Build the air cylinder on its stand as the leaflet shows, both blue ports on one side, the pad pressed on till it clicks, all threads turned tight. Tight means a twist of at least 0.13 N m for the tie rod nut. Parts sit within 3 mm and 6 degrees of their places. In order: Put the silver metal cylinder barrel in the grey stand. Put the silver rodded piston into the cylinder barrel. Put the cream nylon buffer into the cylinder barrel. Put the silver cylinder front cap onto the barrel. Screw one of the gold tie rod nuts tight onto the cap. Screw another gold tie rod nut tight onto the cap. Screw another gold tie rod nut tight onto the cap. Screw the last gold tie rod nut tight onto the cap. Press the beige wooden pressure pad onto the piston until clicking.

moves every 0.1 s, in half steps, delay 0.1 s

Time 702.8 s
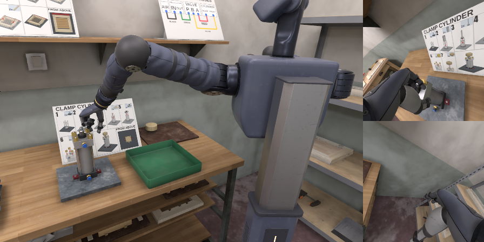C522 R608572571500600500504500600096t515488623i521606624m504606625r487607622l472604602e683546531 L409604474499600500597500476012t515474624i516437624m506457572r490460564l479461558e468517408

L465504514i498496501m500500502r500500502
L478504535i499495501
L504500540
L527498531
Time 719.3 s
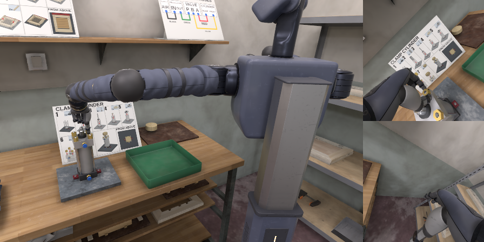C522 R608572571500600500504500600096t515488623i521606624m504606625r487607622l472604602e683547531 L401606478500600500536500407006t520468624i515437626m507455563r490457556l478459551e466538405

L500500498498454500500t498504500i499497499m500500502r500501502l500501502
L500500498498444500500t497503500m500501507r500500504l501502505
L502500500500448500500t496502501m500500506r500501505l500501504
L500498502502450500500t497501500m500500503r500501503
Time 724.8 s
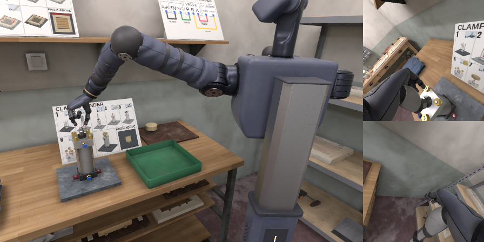C522 R608572571500600500504500600096t515488623i521606624m504606625r487607622l472604602e683547531 L395596474500600500596500527013t516473624i515433626m507457572r490460565l479461558e462511421

L479496489500440500500t499500500m499499502r500500501
L481506489498440500500
L482514491498440500500
L488520495500442500500
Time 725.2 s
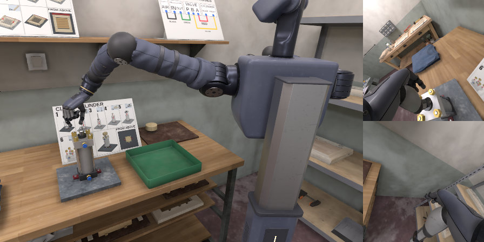C522 R608572571500600500504500600096t515488623i521606624m504606625r487607622l472604602e683547531 L391596472500600500574500567014t515473624i515433626m506457574r490460566l478461559e457515430

L494522498500444500500
L496520498500454502500
L498520498498468502500
L500524498500480500500
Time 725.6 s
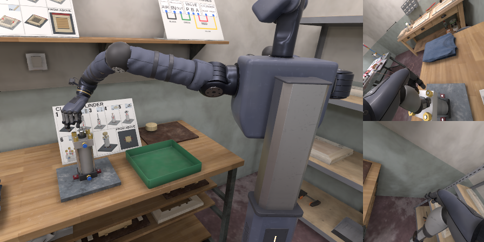C522 R608572571500600500504500600096t515488623i521606624m504606625r487607622l472604602e683547531 L389601471500600500543500590014t515473624i515433626m506456574r490460566l478461559e452523438

L500526500
L500522500500498500500
L500516500
L500510500
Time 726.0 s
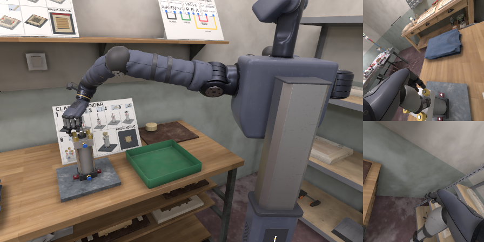C522 R608572571500600500504500600096t515488623i521606624m504606625r487607622l472604602e683547531 L389606471500600500537500593014t515473624i515433626m506456574r490460566l478461559e451526442

hold
hold
hold
L500496496t500495500i501507499
L500492494
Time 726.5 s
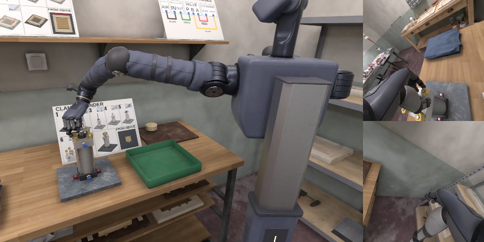C522 R608572571500600500504500600096t515488623i521606624m504606625r487607622l472604602e683547531 L389607471500600500537500593014t515473624i515433626m506456574r490460566l478461559e451527442

L500494494i501507500
Lt500496500i499500500
Lt500501500i500501500
Lt501488496i502513495m500500499r500500499l501499499
L500500500t503475490i505525489m500500497r500500497l501499498
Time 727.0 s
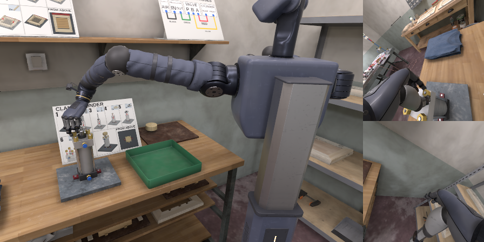C522 R608572571500600500504500600096t515488623i521606624m504606625r487607622l472604602e683547531 L389606470500600500537500593007t515469624i515439626m506456574r490460566l478461559e451526441

Lt504467485i507532483l501500497
Lm500500497r500500497l501500497
Li506531484m500500497r500500497
L500498500500504500500m500500497r500500497l500500498
L500498500500522500500m500500497r500500497l500500498
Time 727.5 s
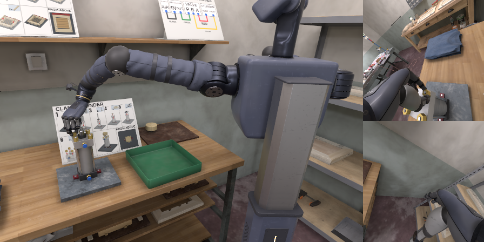C522 R608572571500600500504500600096t515488623i521606624m504606625r487607622l472604602e683547531 L389606470500600500537500593003t515466624i516441625m506456570r490460562l479461556e451526441

L500498500500542500500
L500498500500552500500m500500497r500499497l500499498
L500498500500554500500
L498498500500554500500t500469485m500500497l500499498
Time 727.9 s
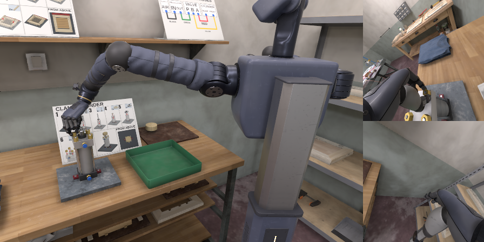C522 R608572571500600500504500600096t515488623i521606624m504606625r487607622l472604602e683547531 L389606470500600499560500580003t518466624i516441625m506456567r490460559l479460553e453521437

L498500502500550500500m500500497r499499499
L498498502502532500500
hold
Lt496470486m500499499r500499499l500499499
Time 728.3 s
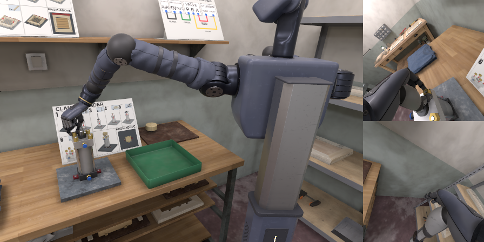C522 R608572570500600500504500600096t515488623i521606624m504606625r487607622l472604602e683547531 L389606470500600499583500555003t521466623i516441625m506456564r490459557l478459551e456516432

hold
hold
L498498504500524500500t495470486i507532483r500499499
L498498504500544500500e513490473
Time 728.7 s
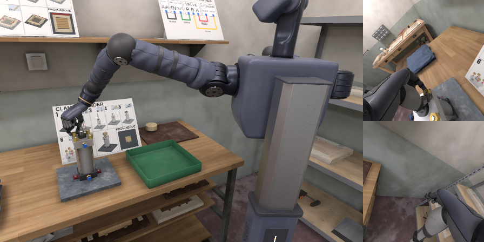C522 R608572571500600500504500600096t515488623i521606624m504606625r487607622l472604602e683547531 L389606470500600499585500553003t521466624i516441625m506455563r490458556l478458551e456516431

L500498504502534500500
Lt493470486
hold
L500498504
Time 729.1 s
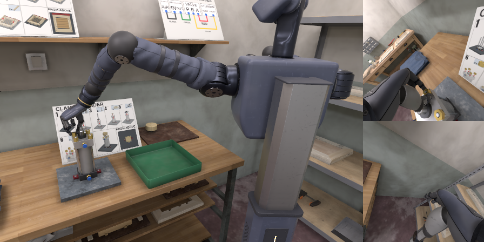C522 R608571570500600500504500600096t515488623i521606624m504606625r487607622l472604602e683547531 L389606470500600499593500536003t522466624i516441625m506455563r490457556l478458550e458515428

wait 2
Lt494477491i505526488
L500494504t497492498i502509497
L500482504t500501500i500499500
L500466504t500502500i500498500
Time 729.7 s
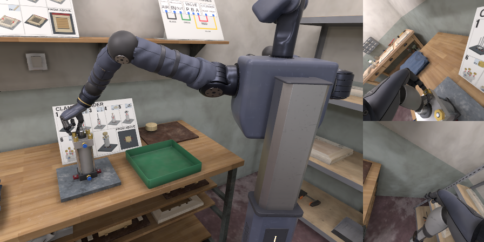C522 R608572570500600500504500600096t515488623i521606624m504606625r487607622l472604602e683547531 L389606470500600499593500536005t522467624i516440625m506455563r490457556l478458550e458514427

L506452494500492500500t500503500i500498500
L513452481500484500500t498506500i499495500m500500502r500501502l500501501
L524464461500478500500t496505500i499495500m500502507r500502506l501502505
L533480446500472500500t495503500m500501504r500501504l500501504
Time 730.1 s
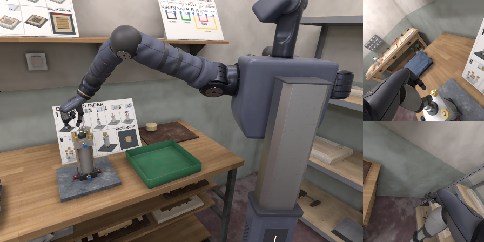C522 R608572571500600500504500600096t515488623i521606624m504606625r487607622l472604602e683547531 L391596467500600500590500543011t521471624i515436625m506455564r490458557l478459551e461511425

L526512455500472500500m500501506r500503504l501502504
L515540473500478500500t497501500m500500505r500501505l500501504
L506550490498486498500m500500505
L500542498r500499503l500499503
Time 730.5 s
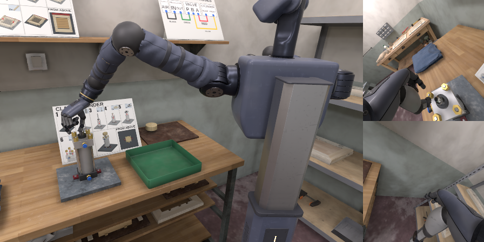C522 R608572570500600500504500600096t515488623i521606624m504606625r487607622l472604602e683547531 L396600459500600500581500558013t516473624i515433625m506457571r490460563l478461557e463508423

L500530500m500500502r500500502l501500502
L502516498r500500501
L502506498
hold
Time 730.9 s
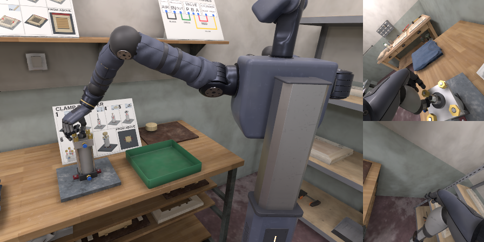C522 R608572571500600500504500600096t515488623i521606624m504606625r487607622l472604602e683547531 L396606459501600499580500560014t515473624i515433625m506457574r490460566l479461560e461511425

hold
hold
hold
L500500500500510500500t500499500i500501500
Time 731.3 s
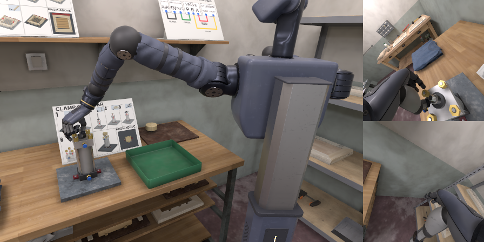C522 R608572571500600500504500600096t515488623i521606624m504606625r487607622l472604602e683547531 L396606459500600499580500560014t515473624i515433625m506457574r490460566l479461560e461511425

L502500500500518500500t500495499i501506499l500500499
L502498500502514500500t500499500i500501500l500499500
Lt500494499i501507498r500500499l500500499
Lt500502501i500498501r500500501l500500501
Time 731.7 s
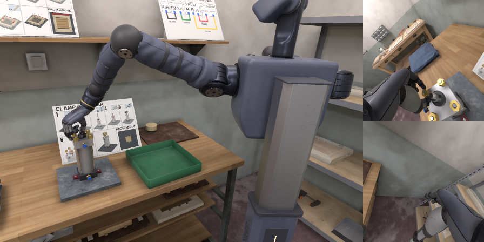C522 R608572571500600500504500600096t515488623i521606624m504606625r487607622l472604602e683547531 L396606459500600500585500552010t515471623i515436625m506457574r490460566l479461559e461510424

Lt500496499i500505499m500500499r500500499l500500499
L500500500t499500501i499496501m500500501r500500501l500500501
L500500498t500498501m500500501
L500500496t500498501
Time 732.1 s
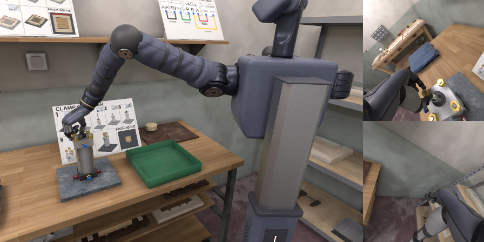C522 R608572571500600500504500600096t515488623i521606624m504606625r487607622l472604602e683547531 L396606459501600500585500552008t515469624i515436625m506457574r490460566l478461559e462510423

L500500496t500496500
Lt500494498i501506498m500500499r500500499l500500499
Lt501481494i503519494m500500497r500500497l501500498
Lt503470487i505529488l501500497
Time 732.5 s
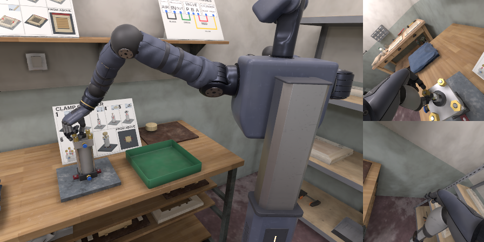C522 R608572571500600500504500600096t515488623i521606624m504606625r487607622l472604602e683547531 L396606459501600500585500552005t515467624i516438624m506457574r490460566l478461560e462510423

Lt504467484i505529486m500500497r500500497
Lm500500497r500500497l501500497
Lm500500497r500500497
Li504528486m500500497r500500497l501500498
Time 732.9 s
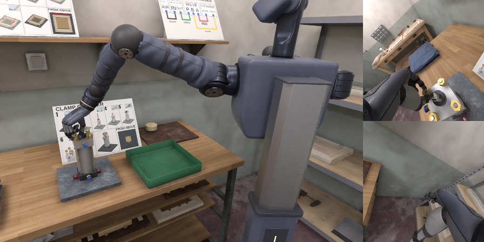C522 R608572571500600500504500600096t515488623i521606624m504606625r487607622l472604602e683547531 L396606458501600500585500552002t516465624i517440624m507456570r490460562l479461556e462510423

L498500500500504500500m500500497r500500497l500500498
L498500498500524500500
L498500498500544500500m500500497r500499497l500499498
L498500498500552500500
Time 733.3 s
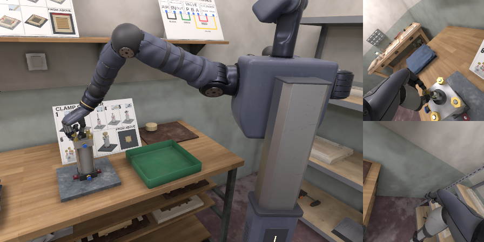C522 R608572571500600500504500600096t515488623i521606624m504606625r487607622l472604602e683547531 L396606458501600500591500542002t517466624i516440624m507456567r491460559l479461554e463510422

L498500500500554500500
L498500500500554500500m500499498r499499499l500499499
L498500502500552502500
L498498502502532502500t496469485r499499499
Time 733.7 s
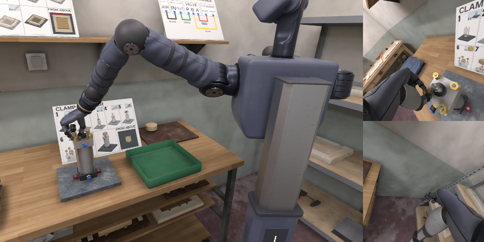C522 R608572570500600500504500600096t515488623i521606624m504606625r487607622l472604602e683547531 L396606458500600499600500503002t522465624i516440624m507456564r490459557l479459552e466507418

L498498502502512500500
Lt494469485r500498499l500499499
hold
hold
Lt496484494i503515494
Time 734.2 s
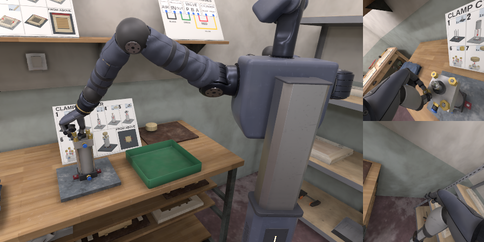C522 R608572571500600500504500600096t515488623i521606624m504606625r487607622l472604602e683547531 L396606458500600500600500494002t523465624i516440624m507455563r490457556l478458551e467506416

L498494504t501500500i500501500r500501500l500501501
L500480504500502500500t500501500i500499500
L502464510500504500500t500502500i500497500
L517452527500508500500t499503500i500496500
L532452552500514500500t497508500i500495500m500500502r500500503l501501502
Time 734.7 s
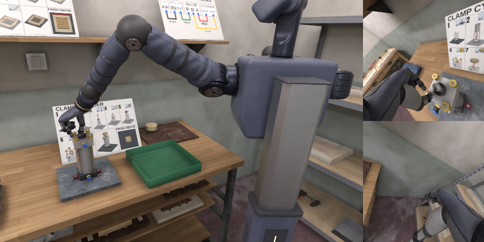C522 R608572571500600500504500600096t515488623i521606624m504606625r487607622l472604602e683547531 L396602459500600499600500492005t523467624i516439624m507455563r490458556l478459552e469503417

L542470574500520500500t495507501i500497501m500501507r500501503l501501503
L548496588500522498500t494505500i499497501m500502508r500502507
L550514593500524498500m500501507r500501505l501502503
L550522593500524500500t497501500m499500504r500500504l500501505
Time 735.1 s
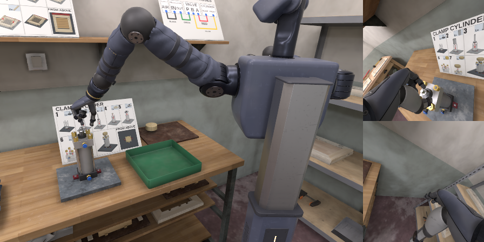C522 R608572570500600500504500600096t515488623i521606624m504606625r487607622l472604602e683547531 L404596474500600499598500479014t518474624i515433625m507457569r490459560l478460554e470500419

L550526593502524500500r500500502
L552530591502524500500m500499502r500500502
L552532591500524500500r500500502
L550534591500524500500
